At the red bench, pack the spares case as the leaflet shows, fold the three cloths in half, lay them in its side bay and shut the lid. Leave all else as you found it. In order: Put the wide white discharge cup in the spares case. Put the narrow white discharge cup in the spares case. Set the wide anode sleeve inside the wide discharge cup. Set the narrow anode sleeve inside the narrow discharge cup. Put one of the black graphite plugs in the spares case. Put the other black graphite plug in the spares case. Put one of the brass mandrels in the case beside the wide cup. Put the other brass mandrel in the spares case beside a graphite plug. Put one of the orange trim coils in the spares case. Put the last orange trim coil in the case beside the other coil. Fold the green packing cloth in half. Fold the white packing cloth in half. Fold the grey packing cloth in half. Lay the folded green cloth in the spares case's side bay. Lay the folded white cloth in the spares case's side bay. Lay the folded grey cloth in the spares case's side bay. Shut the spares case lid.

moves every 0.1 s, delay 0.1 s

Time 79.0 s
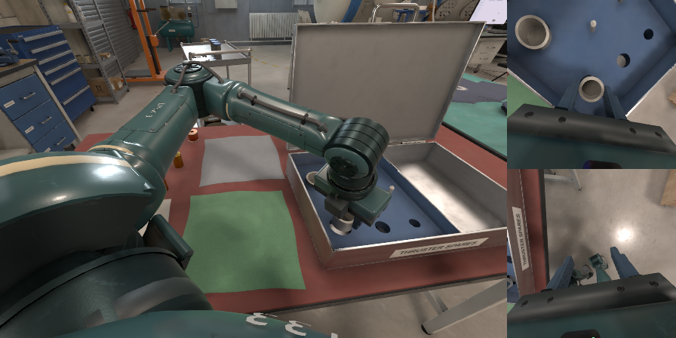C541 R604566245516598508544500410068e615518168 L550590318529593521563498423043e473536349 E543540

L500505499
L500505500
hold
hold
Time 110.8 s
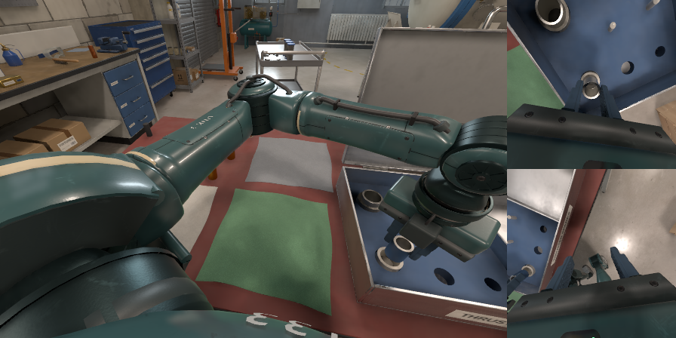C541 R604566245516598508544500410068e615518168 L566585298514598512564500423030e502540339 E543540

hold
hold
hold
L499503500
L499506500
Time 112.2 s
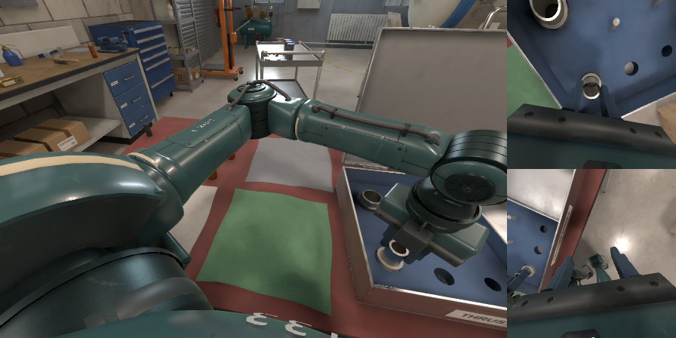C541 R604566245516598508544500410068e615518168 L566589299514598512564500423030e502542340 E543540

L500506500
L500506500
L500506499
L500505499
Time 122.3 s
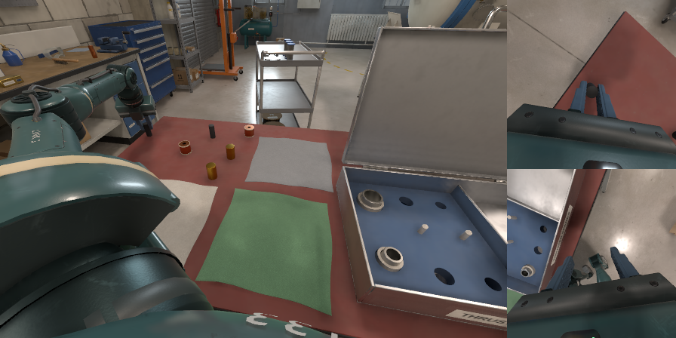C541 R604566245516598508544500410068e615518167 L401593425490593535597500525019e412542331 E543540

L511463487500501500500
L519470482500503500500
L528480479500505500500
Re500500501 L535489476500507500500e485502483
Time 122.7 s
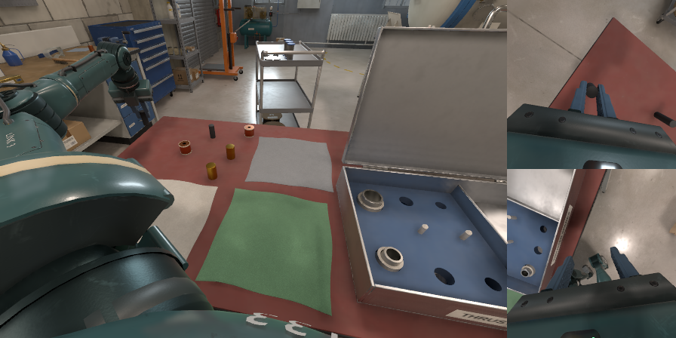C541 R604566245516598508544500410068e615518168 L406581420491593535597500524019e407541327 E543540

L540495474499507500500
L542497473499507499500
L542498473499508499500
L543497472500508499500
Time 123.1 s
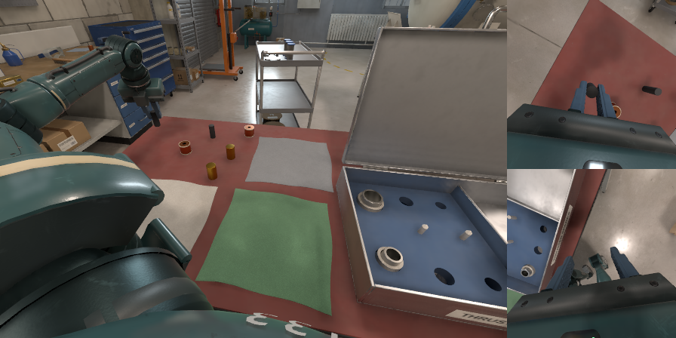C541 R604566245516598508544500410068e615518168 L424577408495593536599501513019e401541319 E543540

L543497472500508500500
L542497473499508500500
L542498473499508499500
L543497473499507499500
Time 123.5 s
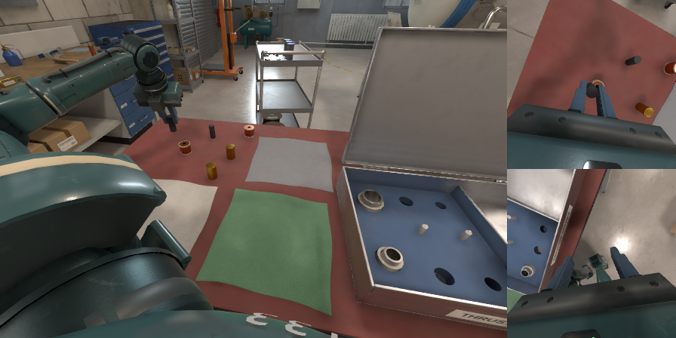C541 R604566245516598508544500410068e615518168 L442576396499593536600501501019e400541317 E543540

L542497473500507500500
L542497473500508500500
L542497473500508499500
L542497473499507499500
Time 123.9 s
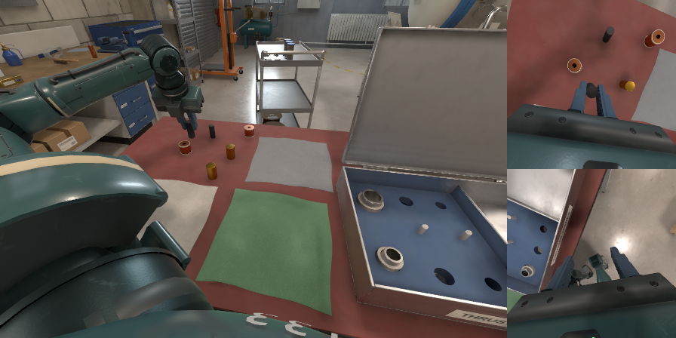C541 R604566245516598508544500410068e615518168 L459575384503593537600501490019e402540320 E543540

L542497473499507500500
L542496474500508500500
L542497475500508500500
L543497475500507500500
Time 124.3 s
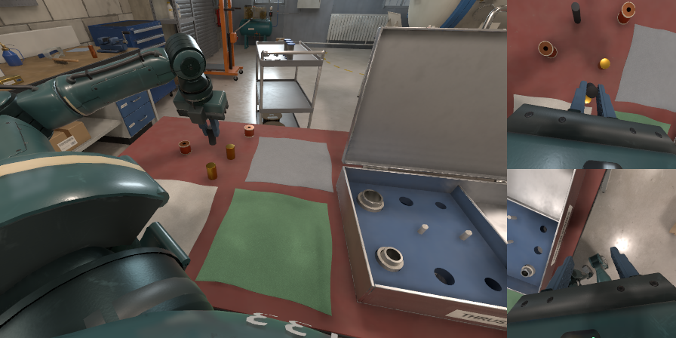C541 R604566245516598508544500410068e615518168 L477573373507593536598501480019e408540327 E543540

L543498475499507500500
Re500500499 L543498475500507499500e528497523
L543498477500506499500
L544498477500506500500
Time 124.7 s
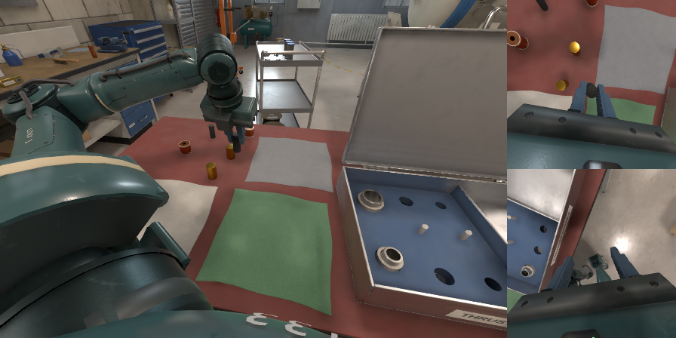C541 R604566245516598508544500410068e615518168 L495572363510593535595501470019e420539337 E543540

L544499477499507500500
L545499478500507500500
L544499478500506500500e543495518
L545500478500506499500e543495515
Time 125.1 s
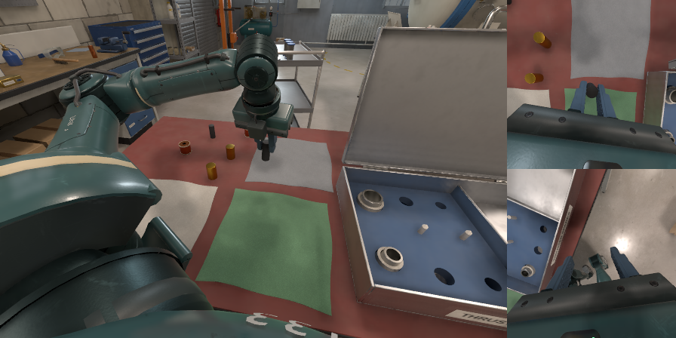C541 R604566245516598508544500410068e615518168 L512572354513593534593501462019e433539344 E543540

L545499478500506499500e545495512
L544500478500506500500e547495509
L545499479500506500500
L545499481500506499500
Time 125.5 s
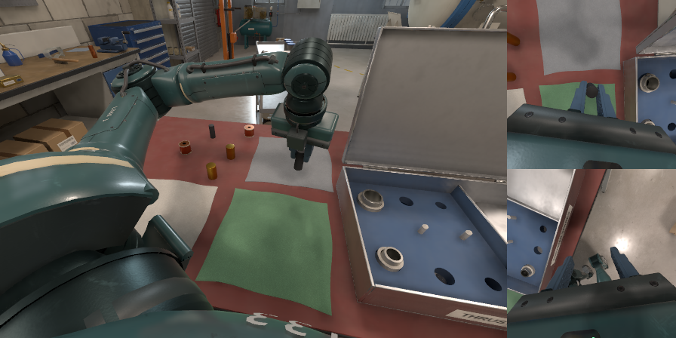C541 R604566245516598508544500410068e615518168 L531572345516593532589501454019e453536349 E543540

L545500482500506499500
L546500484500506500500
L547500485500506500500
L547501488500504499500
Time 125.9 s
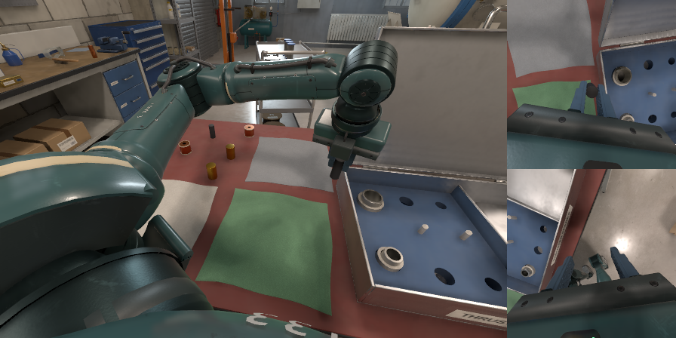C541 R604566245516598508544500410068e615518168 L552571336518593530584501446019e478535348 E543540

L547501490500502499500e541496489
L547501492
L547501494
L548502496
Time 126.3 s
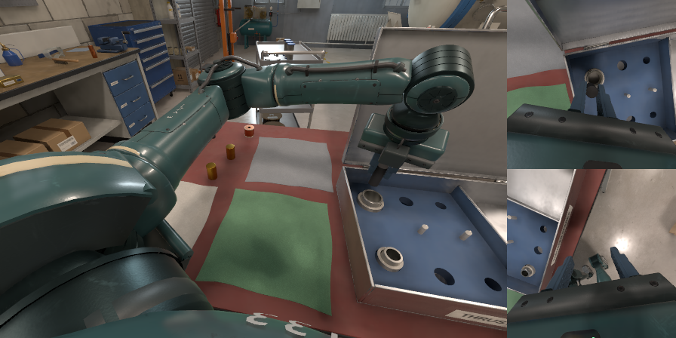C541 R604566245516598508544500410068e615518168 L570572333519593530583501444019e492534344 E543540

L548503498
L548503498
L549502499
L549502499
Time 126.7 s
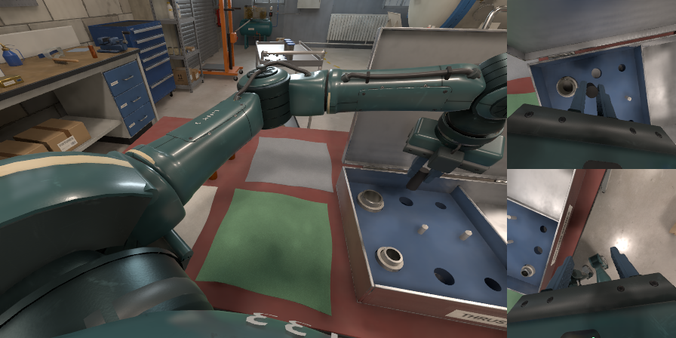C541 R604566245516598508544500410068e615518168 L590573331519594529583501444019e509535334 E543540

L548504500
L541512502
L532520504
L519523505
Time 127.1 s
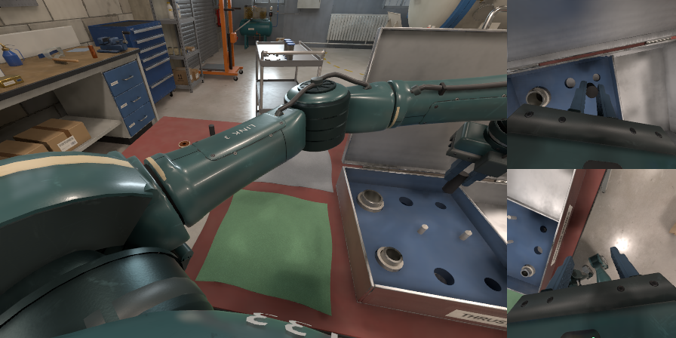C541 R604566245516598508544500410068e615518168 L610576331519594529583500444019e525535318 E543540

L510520505
L503511504
hold
hold
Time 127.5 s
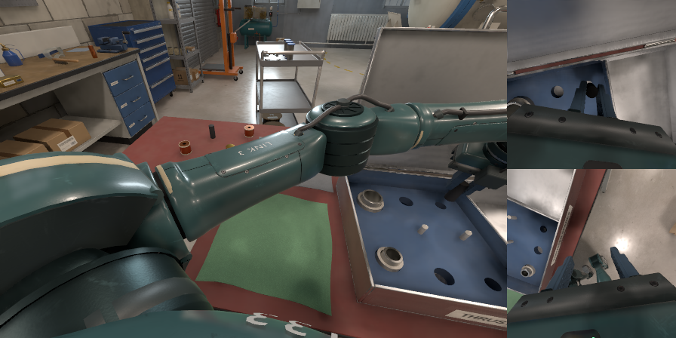C541 R604566245516598508544500410068e615518168 L616584332520593530583500444019e530539311 E543540

hold
hold
hold
L500499500
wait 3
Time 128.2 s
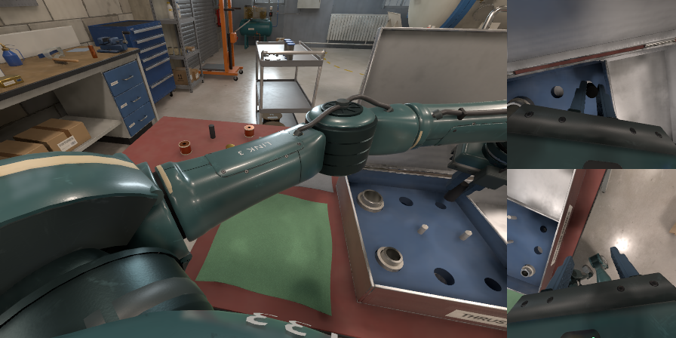C541 R604566245516598508544500410068e615518168 L615583332520593530583500444019e530539311 E543540

L500502500
L499505500
L499509500
L499510501
L499508500
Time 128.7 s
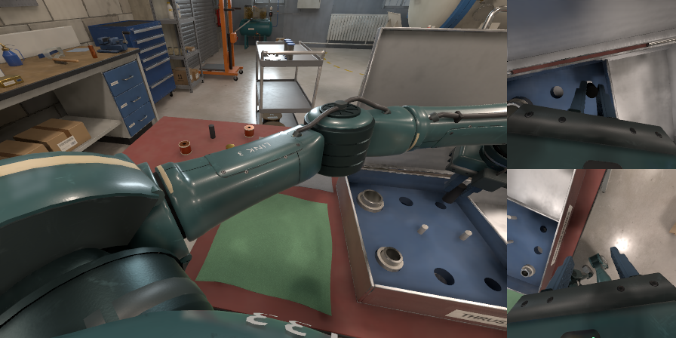C541 R604566245516598508544500410068e615518168 L615586332520593530583500444019e530541312 E543540

L499505500
hold
L500501501
hold
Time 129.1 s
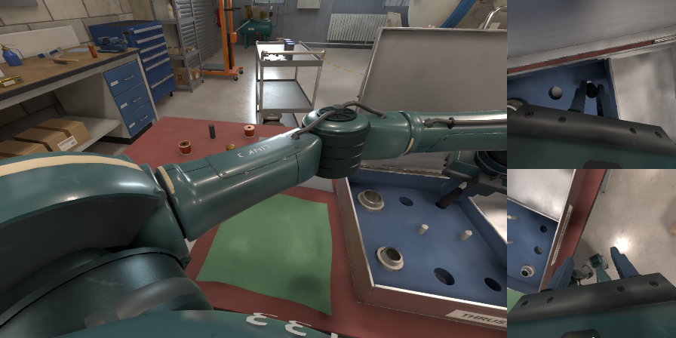C541 R604566245516598508544500410068e615518168 L615588332520593530583500444019e529541313 E543540

hold
L500503500
L500505500
L500504500
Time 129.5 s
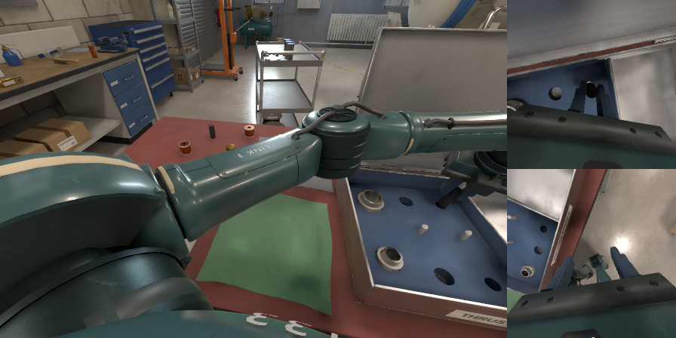C541 R604566245516598508544500410068e615518168 L615589333520593530583500444019e529542313 E543540

hold
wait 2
L500500501
hold
hold
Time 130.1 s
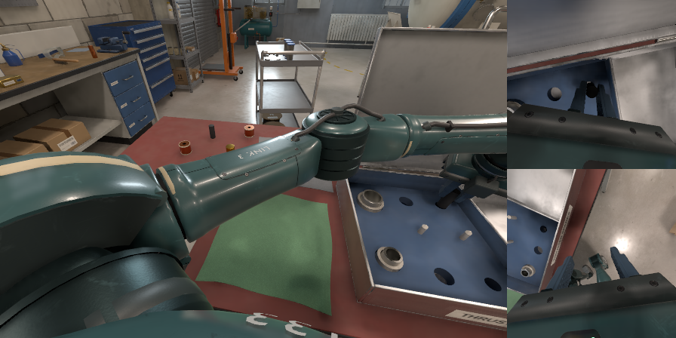C541 R604566245516598508544500410068e615518168 L615589333520593530583500444019e529542313 E543540

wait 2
L499501500
L499503500
L500504500
L500505499
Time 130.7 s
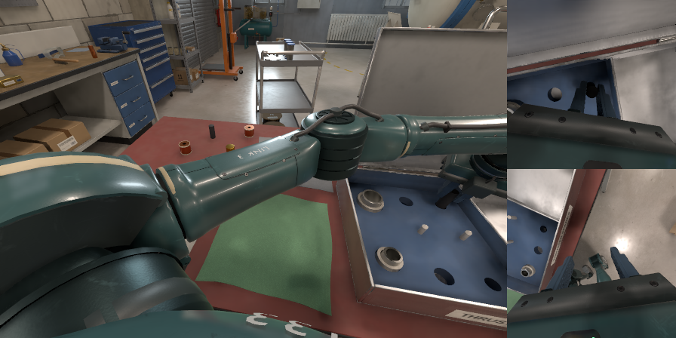C541 R604566245516598508544500410068e615518168 L615590333520593530583500444019e529543313 E543540

L500506499
L500506501e501500500
L500506500e501499500
L500505500
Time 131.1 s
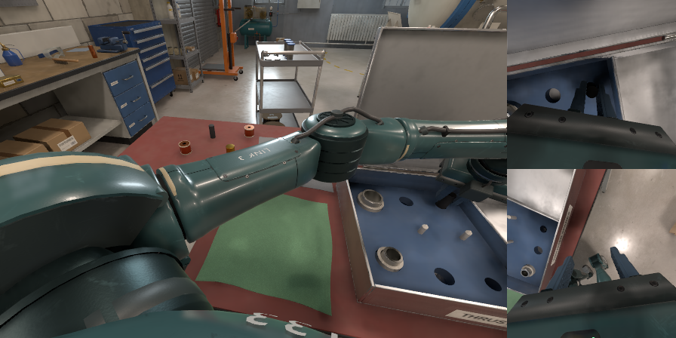C541 R604566245515598508544500410068e615518168 L615593333520593530583500444019e529543313 E543540

L500505500
L500503500
hold
L500500500
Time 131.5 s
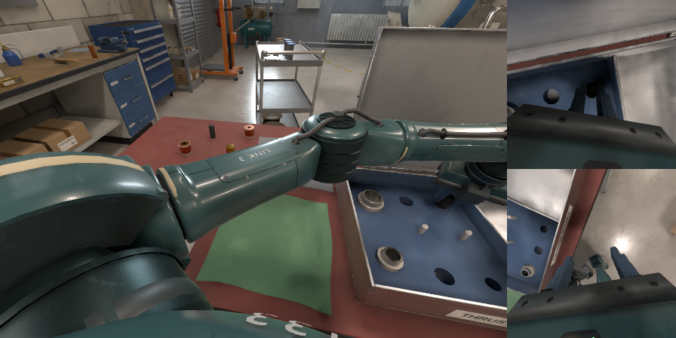C541 R604566245516598508544500410068e615518168 L615594333520593530583500444019e529544313 E543540

hold
L500500500500500500510
L500500500500500500509
hold
hold
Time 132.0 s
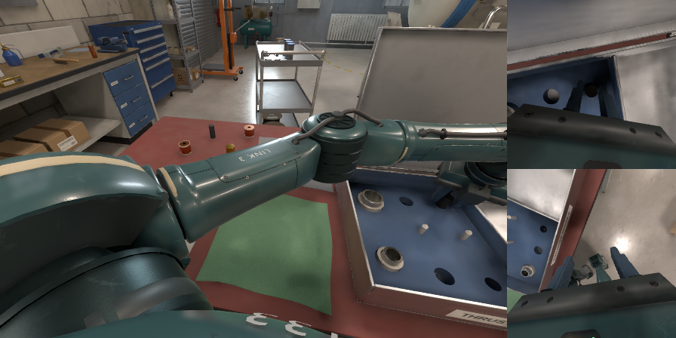C541 R604566245516598508544500410068e615518168 L615594333520593530583500444028e529544313 E543540

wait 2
L499488499
L498476498
L496464498
L492462498500500500506
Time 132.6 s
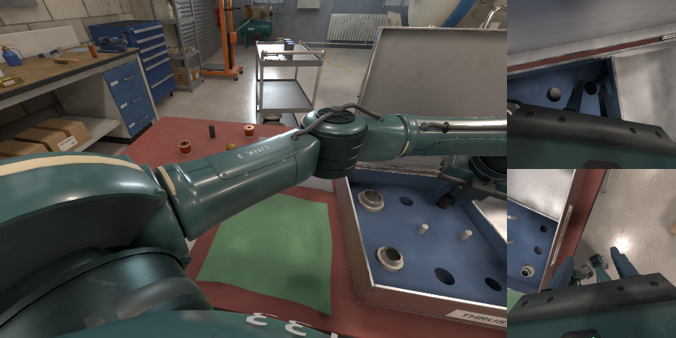C541 R604566245516598508544500410068e615518168 L614588332520593530583500444028e528539314 E543540

L482468500499499501500
L472478502
L462489503499498501500e467492536
L455496503498498501500e462498538
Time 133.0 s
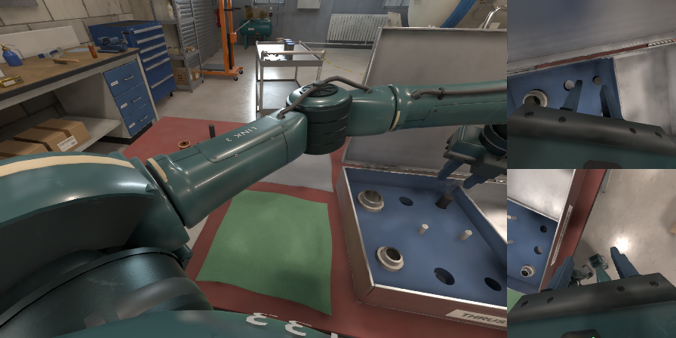C541 R604566245515598508544500410068e615518168 L605575332519594529583500444034e520534325 E543540

L451499504498498501500e462500535
L451500505498498501500
L451500505498497502500
L451499504
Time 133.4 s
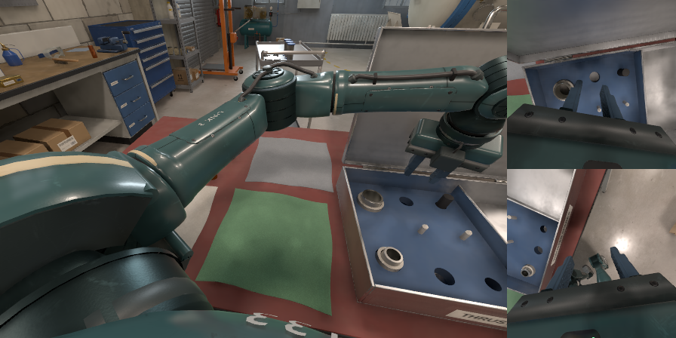C541 R604566245515598508544501410068e615518168 L585574334518594528585500447034e503535339 E543540

L451499504498498502500
L451500505498498501500
L453500507497497501500
L454500509498497502500
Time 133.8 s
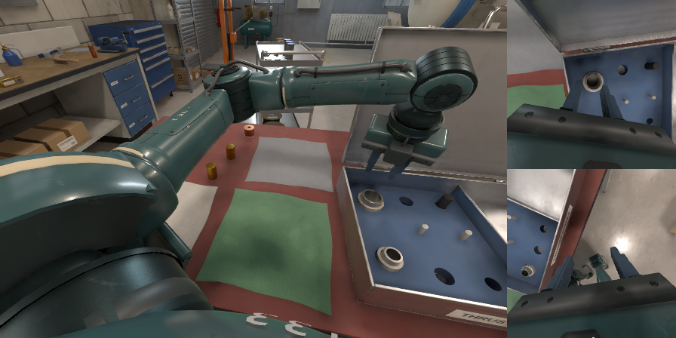C541 R604566245515598508544501410068e615518168 L565574336516595526586500450034e485537347 E543540

L455500512498498502500e459501509
L456501515498498502500e456499507
L458500519498496501500
L459500522499495501500
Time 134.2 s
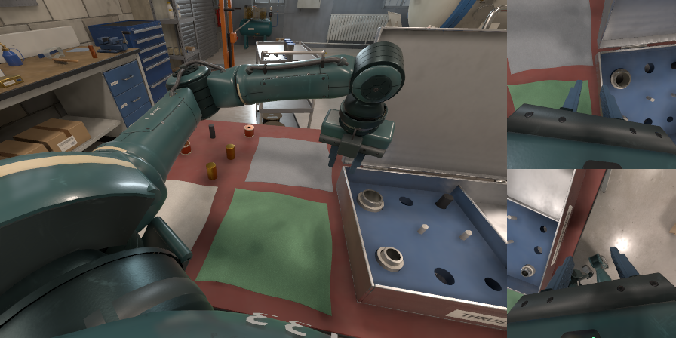C541 R604566245515598508544501410068e615518168 L546574342513596524588500453034e467537350 E543540

L460500524499495501500
L462500526499495501500
L463501529499495501500
L463501532499494501500
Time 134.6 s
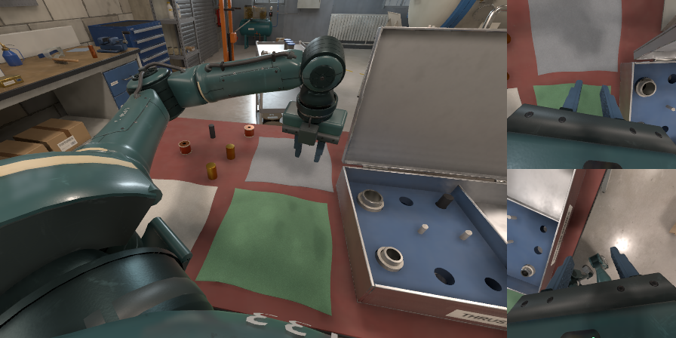C541 R604566245515598508544500410068e615518168 L529574352511596524591500459034e450539349 E543540

L464501533499494500500
L464501533499495500500
L464501532499495501500
L464500532499495501500e475498490
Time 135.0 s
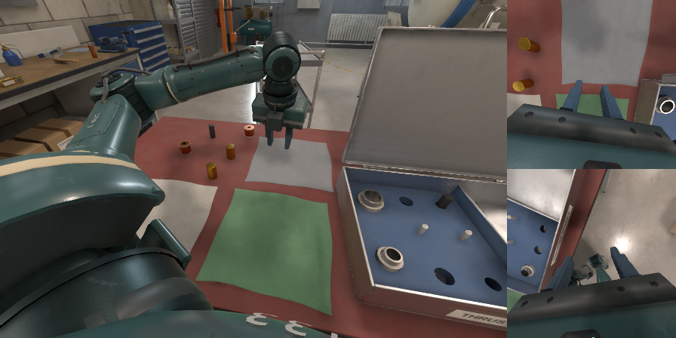C541 R604566245515598508544500410068e615518168 L514574366509597523594499467034e436540345 E543540

L464500533499495501500e476499490
L464501532500495500500e479499490
L464501532500495500500
L464500533499494501500
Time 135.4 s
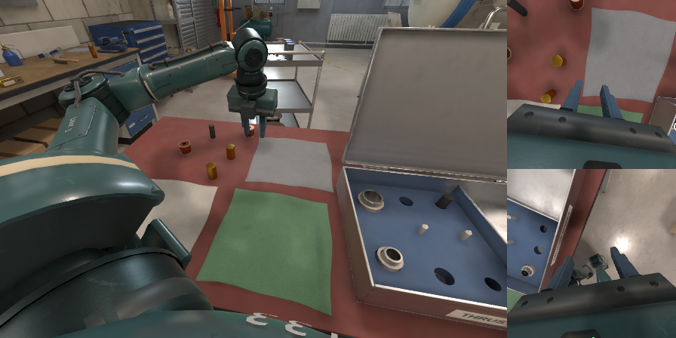C541 R604566245515598508544500410068e615518168 L500574378507597522596500473034e429540342 E543540

L465501532499494501500
L465501532499495501500
L464500532500495500500
L464501533500495500500
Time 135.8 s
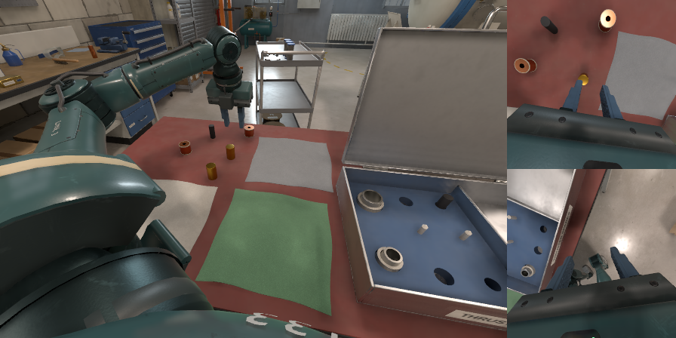C541 R604566245516598508544500410068e615518168 L483575393504598521598500481034e423541339 E543540

L465502533499495501500
L468503534499495501500
L474506537500494500500
L479510538501493500500
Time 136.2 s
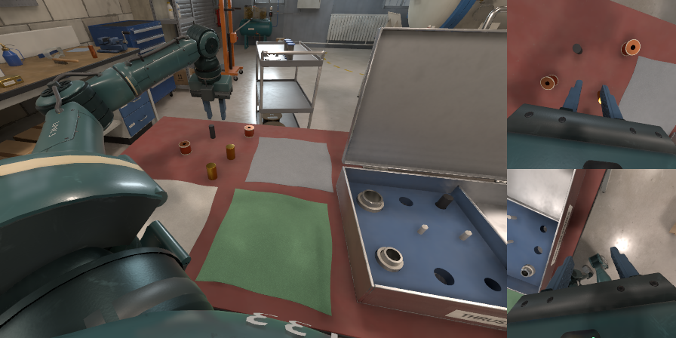C541 R604566245516598508544500410068e615518168 L471576406502598520599500488034e424541339 E543540

L487510531501495501500
L492508521501497501500
L497504510
L499501504500499500500
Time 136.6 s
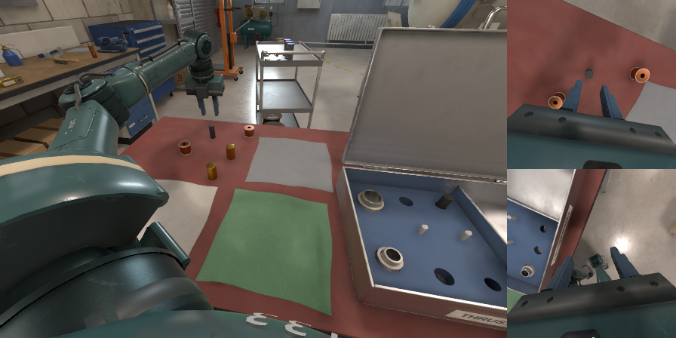C541 R604566245516598508544500410068e615518168 L463580419501598520600500496034e430541343 E543540

hold
L501500500
hold
hold
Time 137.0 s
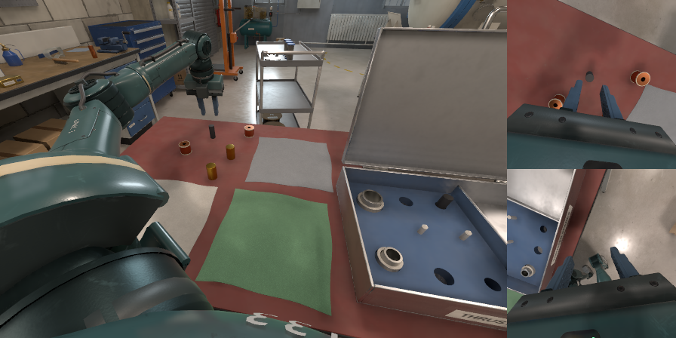C541 R604566245516598508544500410068e615518168 L464580420501598520600500496034e431541343 E543540

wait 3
Re500501500 L500507501500500500497e498498499
L499514502
L498521503
L499526503
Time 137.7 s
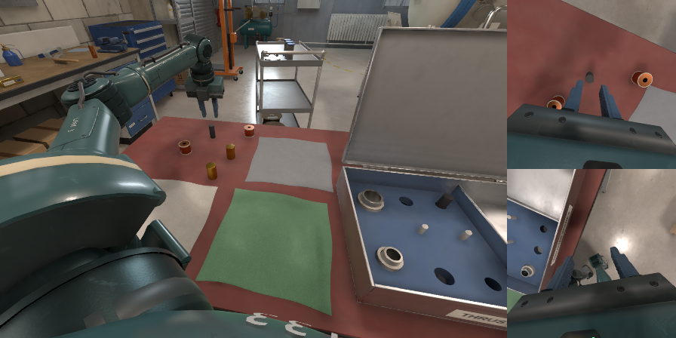C541 R604566245515598508544500410068e615518168 L463583420501598520600500496031e431541343 E543540

L499527503
L499526503
L499520503
L499513502
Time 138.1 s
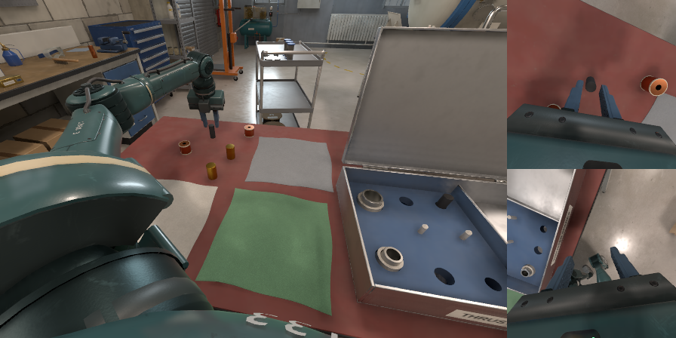C541 R604566245516598508544500410068e615518168 L463593421501598520600500496031e431544343 E543540

L499506501
L500502500
hold
hold
hold
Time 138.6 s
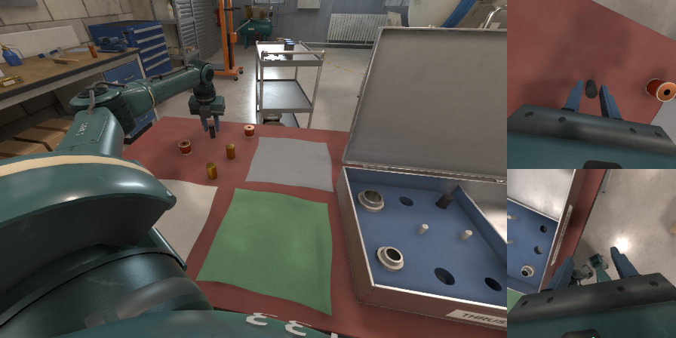C541 R604566245516598508544500410068e615518168 L463597422501598520600500496031e431545343 E543540

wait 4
L500499501500500500496
hold
L500500500500500500496
hold
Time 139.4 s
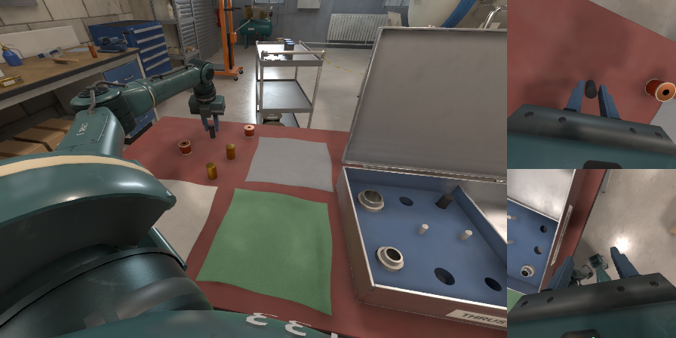C541 R604566245516598508544500410068e615518168 L463596422501598520600500496023e431545343 E543540

L499500500500500500496
L500500500
L500500500500500500496
hold
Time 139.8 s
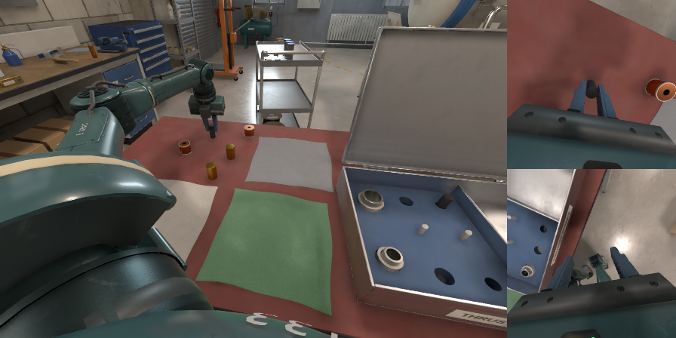C541 R604566245516598508544500410068e615518168 L463596422501598520600500496019e431545343 E543540

L500500500500500500496
hold
L500500500500500500505
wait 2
L500488498
L501475496
L503465492
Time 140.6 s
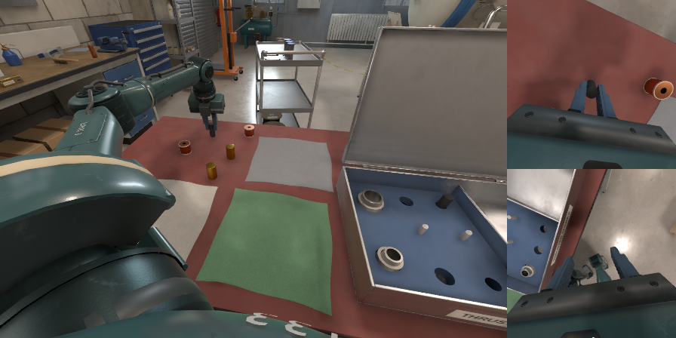C541 R604566245516598508544500410068e615518167 L463593421501598520600500496019e431544343 E543540

L507462488
L513469482500502500500
L519478476500505500500
L526488469499506500500
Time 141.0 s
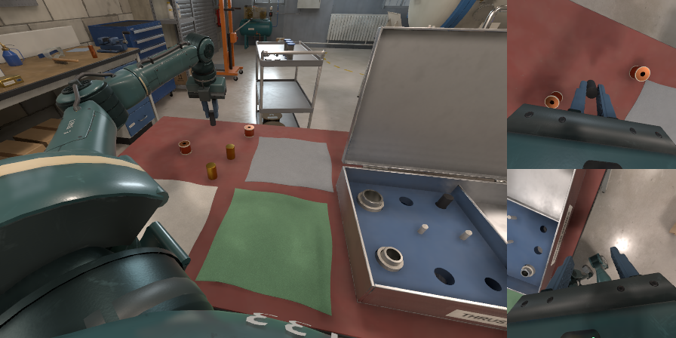C541 R604566245516598508544500410068e615518168 L468579414501598521600500493019e428541342 E543540

L530494465499507500500
L531497464499507500500e495498497
L531497464500507500500e497496497
L532497463500507500500
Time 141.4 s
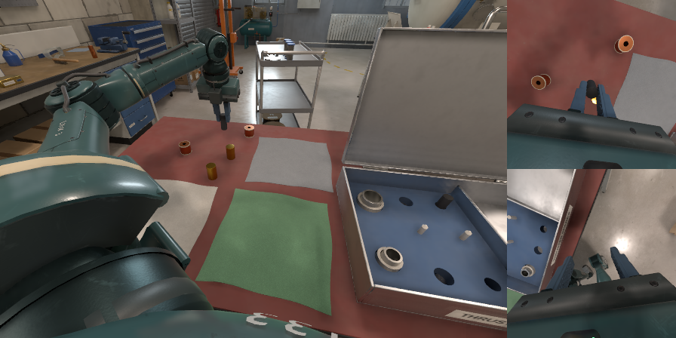C541 R604566245516598508544500410068e615518168 L481577399503598520598501483019e425541340 E543540

L532497463499507500500
L532497464499507499500
L532497464499507499500
L532497463500508500500
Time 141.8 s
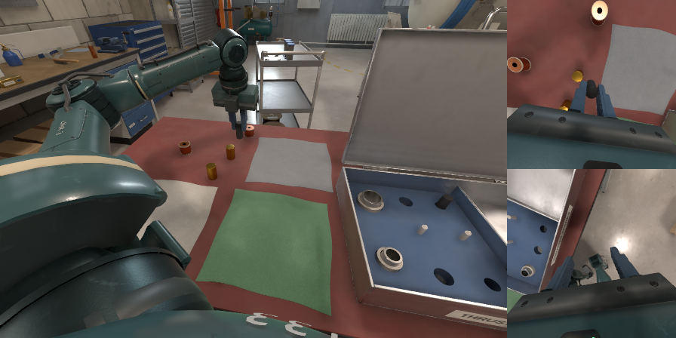C541 R604566245516598508544500410068e615518168 L494576383505598520596500473019e427541341 E543540

L532496463500508500500
L532496464500507500500
L531497464499507500500e518495507
L532497464499507500500
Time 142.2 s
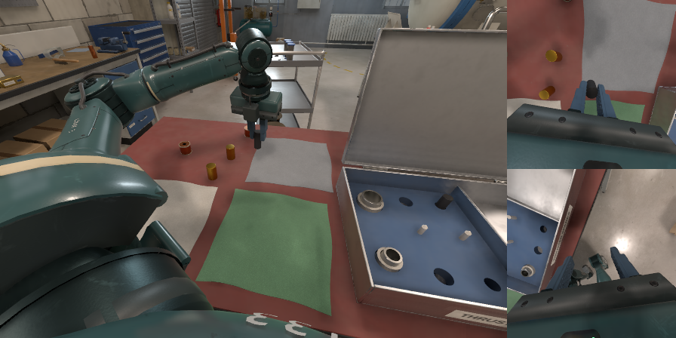C541 R604566245516598508544500410068e615518168 L508574368507598519593501462019e434540344 E543540

L532496464500507499500
L532497463500507499500
L532498464500507500500
L533497465499507500500
